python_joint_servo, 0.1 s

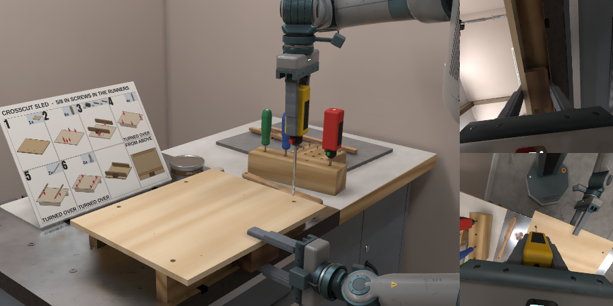R joints 73 50 -78 139 -97 97 -74, 404 -214 252, -2 1 -100, 31 95 0, 42. L joints -23 -7 -12 98 -70 25 146, 464 -29 42, 85 -53 0, 0 0 -100, 60. Torso joints 910. Base. Camera 310 1064 624, 18 -93 -32, -98 -19 1
right.servo_j([1.277, 0.873, -1.370, 2.428, -1.695, 1.689, -1.298])
right.gripper.move(0.042)
left.servo_j([-0.409, -0.129, -0.213, 1.710, -1.219, 0.430, 2.540])
left.gripper.move(0.060)
torso.move(0.910)
base.move(0.000, 0.000, 0.000)

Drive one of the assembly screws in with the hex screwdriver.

right.servo_j([1.270, 0.874, -1.377, 2.427, -1.711, 1.682, -1.299])
right.gripper.move(0.032)
left.servo_j([-0.409, -0.131, -0.210, 1.707, -1.217, 0.433, 2.536])
left.gripper.move(0.020)
torso.move(0.911)
